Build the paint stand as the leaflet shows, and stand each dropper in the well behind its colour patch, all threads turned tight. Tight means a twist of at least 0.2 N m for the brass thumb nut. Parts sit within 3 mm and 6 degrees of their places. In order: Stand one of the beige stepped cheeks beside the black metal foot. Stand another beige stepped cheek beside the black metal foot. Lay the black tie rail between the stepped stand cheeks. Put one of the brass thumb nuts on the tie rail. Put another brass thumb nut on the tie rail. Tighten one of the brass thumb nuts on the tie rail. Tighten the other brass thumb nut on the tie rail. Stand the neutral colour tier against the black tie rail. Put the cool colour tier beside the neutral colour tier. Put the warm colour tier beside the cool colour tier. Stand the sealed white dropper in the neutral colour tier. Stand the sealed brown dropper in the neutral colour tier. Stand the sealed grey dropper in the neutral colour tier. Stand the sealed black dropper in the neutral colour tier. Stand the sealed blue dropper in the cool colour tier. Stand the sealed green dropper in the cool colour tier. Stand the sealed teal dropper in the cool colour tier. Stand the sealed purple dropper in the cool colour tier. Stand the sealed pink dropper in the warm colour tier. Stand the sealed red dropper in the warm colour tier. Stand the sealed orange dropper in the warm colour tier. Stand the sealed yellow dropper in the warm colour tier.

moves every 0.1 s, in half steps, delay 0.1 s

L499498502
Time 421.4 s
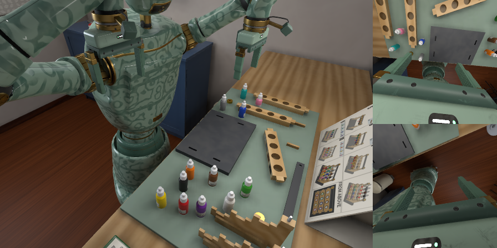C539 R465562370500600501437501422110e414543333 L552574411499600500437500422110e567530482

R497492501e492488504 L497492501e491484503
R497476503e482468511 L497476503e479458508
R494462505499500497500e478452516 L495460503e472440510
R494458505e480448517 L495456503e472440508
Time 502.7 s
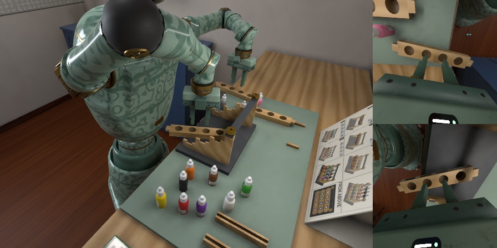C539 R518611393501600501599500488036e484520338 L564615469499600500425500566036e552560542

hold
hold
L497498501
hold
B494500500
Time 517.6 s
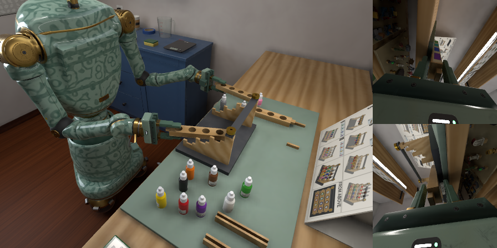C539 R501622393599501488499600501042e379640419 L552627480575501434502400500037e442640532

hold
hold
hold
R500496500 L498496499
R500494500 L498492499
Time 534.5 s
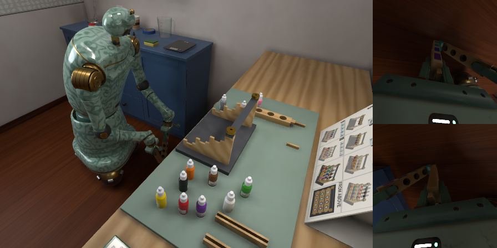C539 R452780517513595527461530413021e390690472 L466780548488596473461470413022e425689602

R499492502 L498492499
R499496502 L498496499
hold
hold
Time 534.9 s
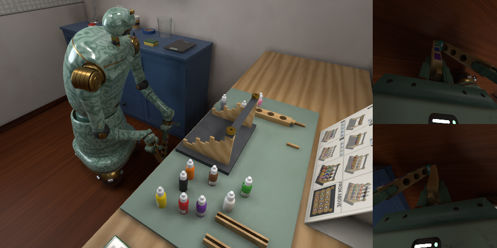C539 R452778517513596527462530413021e389690472 L466778548488596473460470413022e424689603

hold
hold
L501498498
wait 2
L499498497
hold
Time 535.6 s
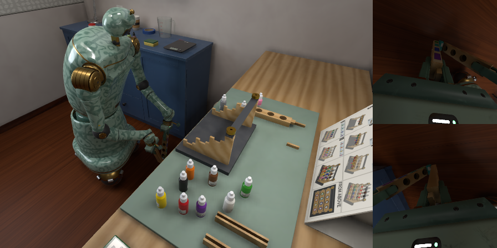C539 R452778517513596527461530413021e389690472 L466778548487596473460470413022e425689602

R500496500
R503488499 L501490496
R504480495503498499500 L502480494497498501500
R507470492501496498500 L500470492498496499500
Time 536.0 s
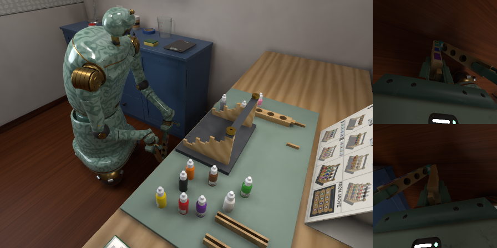C539 R452777516513595527462530413021e389690472 L466777547488596473461470413022e424689602

R508464488502496501500 L501464490498496499500
R509456486502494501500 L502456488497496501500
R510452482503494499500 L502450486497494501500
R512446481501494498500 L503444482499492502500
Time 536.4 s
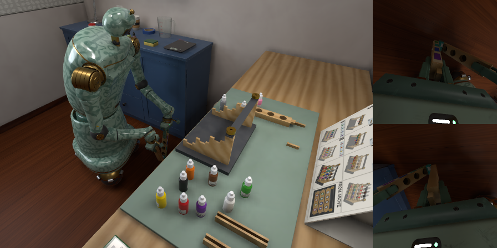C539 R454769514511595527465530411021e387690470 L466769545489595472464470412022e422689604

R514442481501492498500 L504442480499492502500
R515436479500492500500 L504438480498492499500
R515436479503492499500 L502436480496492499500
R515434479503492499500 L502434480497492501500
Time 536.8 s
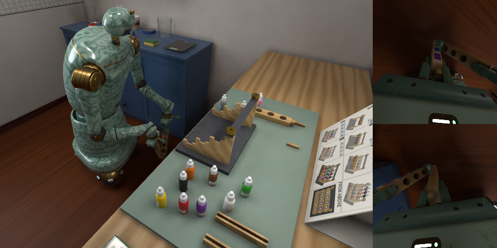C539 R457756509510596527469529409021e386690467 L467756541491596472469471410022e420689604

R515434479503492499500e510500480 L503434478497492501500e495504484
R515436478502492501500 L505436478497492501500
R515440479502492501500 L504438480497492501500
R514442481501492498500 L503442482497494501500
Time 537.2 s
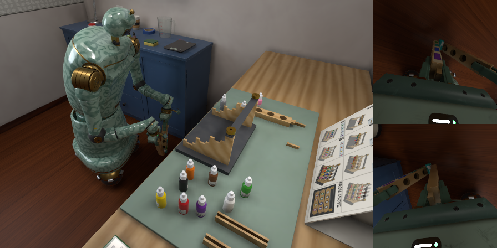C539 R460743504508596529475530408021e387690463 L468743537492596471475470408022e419689602

R511446485503492499500 L503448484498494499500
R510454487502494501500 L503454484498494499500
R510460488502496501500 L502460486497496501500
R509468490501496498500 L501468490497496501500
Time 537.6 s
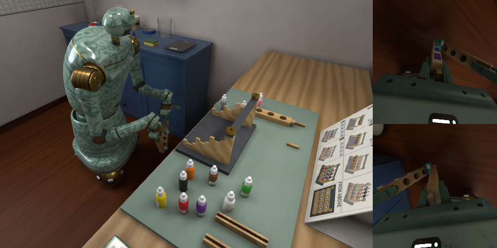C539 R462733501507596529479530407021e390690462 L469733534494595471479470407022e420690599

R506474494 L502476492
R504484495 L502484494
R501494498502500501500
hold
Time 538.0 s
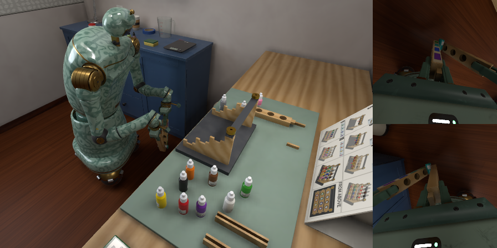C539 R463729500507595529481530406021e392690461 L470728533494595471480470407022e421690597

hold
R499492502 L500492500
R500484500501500498500 L500484500499500497500
R502476501 L500476500
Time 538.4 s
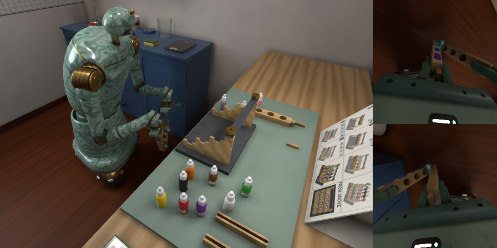C539 R463728500507595529481530406021e392690461 L470728533494595471480470407022e421690597

R502470501499500496500 L500472500499500496500
R502466501500500494500 L503466499497500495500
R500462500500500494500 L501462498497500495500
R502462501501500496500 L501462498497500495500
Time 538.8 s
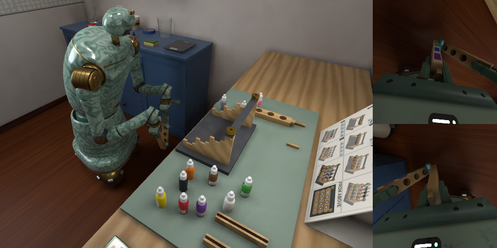C539 R464722499510595528482530406021e393690461 L470722533497595470479470407022e421690596

R504462501501498496500 L503462499497500495500
R502464501500498494500 L503466499497500495500
R502468501 L501468498e499500489
R502474501501500496500 L501474498497500497500
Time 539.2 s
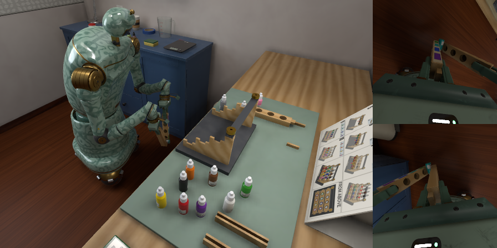C539 R464714499513595527484529406021e394690462 L471714533501595469478470407022e422690595

R502480501 L501480498
hold
Re498502508 L499494497498500499500
hold
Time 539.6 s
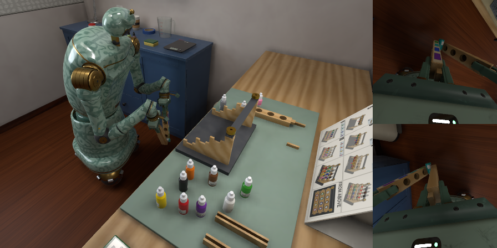C539 R465711499514595527484529406021e395690462 L471711533502595469478470407022e422690594

hold
L500498500
B502497496
B505493490
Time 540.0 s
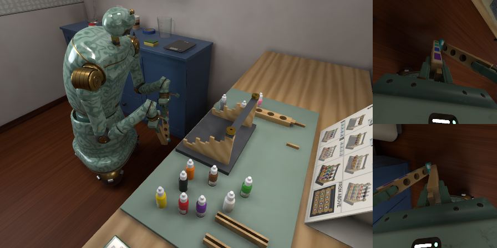C539 R465712499514595527484529406021e395690463 L471711533502595469478470407022e422690594

R500498500503500499500 B509488483
B513483476
B516479469
B518475465
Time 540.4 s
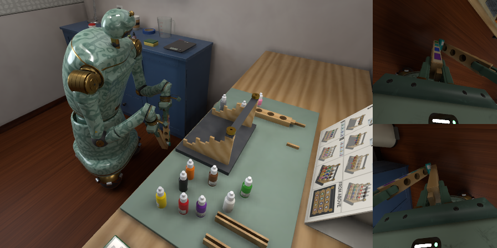C539 R465711487516595527479530407021e394690456 L473711520500595469473470409022e427690586

R498498499 B519472461
B521470458
B521469457
B521470457
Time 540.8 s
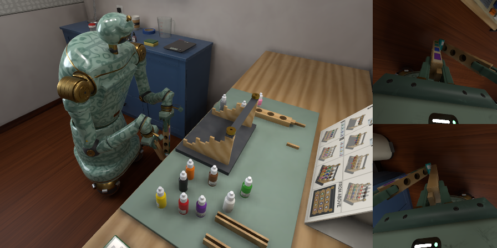C539 R464711461519595525468530410021e389690439 L476711493496595469462470412022e437690565

B521471459
B519474463
B517477467
B514480472
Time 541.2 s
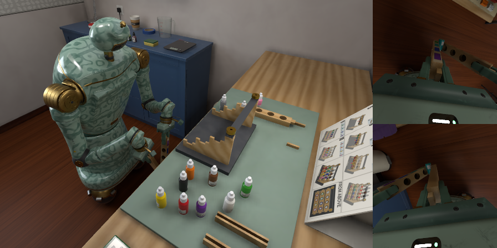C539 R460712436522595523458530414021e383690423 L475711466493595470453470417022e445690542

B511485479
B507490486
hold
hold
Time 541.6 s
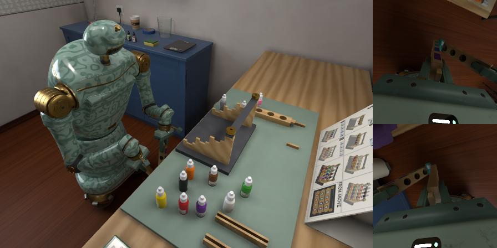C539 R456711424523595521453530417021e378690414 L473711454491595470448470420022e448690528

hold
hold
hold
hold
R500496500 L500496500
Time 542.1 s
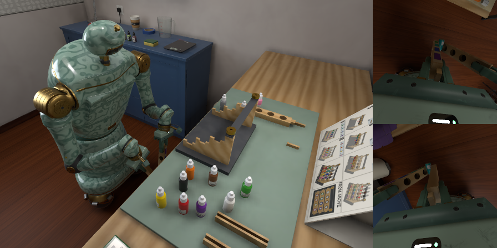C539 R456711424523595521453530417021e378690413 L473711454491595470448470420022e448690528

R500488500e499490489 L500488500e509490505
R500478500e498478480 L500478500e517478512
R500468500e497466476 L500468500498500499500e521466515
R499460502501500498500e496458478 L500460500e521458515
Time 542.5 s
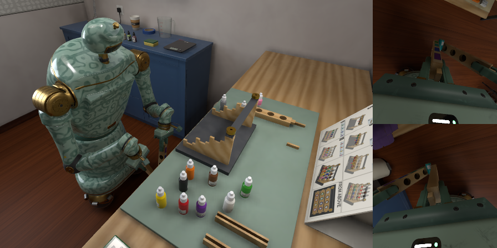C539 R457708424523595521453530417021e378688411 L474708454491595470448470420022e450688529

R499452502e497452476 L498452499e521452513
R499444502e502446473 L498444499498500499500e526446512
R499444502e502446473 L498442499e524446512
R499450502e500448481 L499450502e518446510
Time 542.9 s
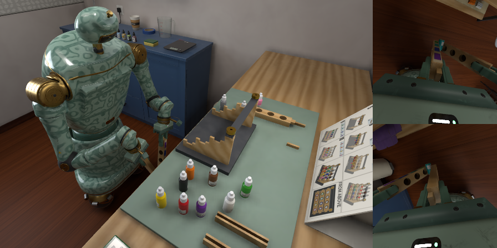C539 R457698425524595521454530417021e378678406 L474698454492595469448470420022e454678531

R498454499e498448485 L499454502e514448509
R498458499e495450488 L500458500e510450509
R500456500e497448489 L500456500e510448507
R499458502e497448491 L498458499e508446507
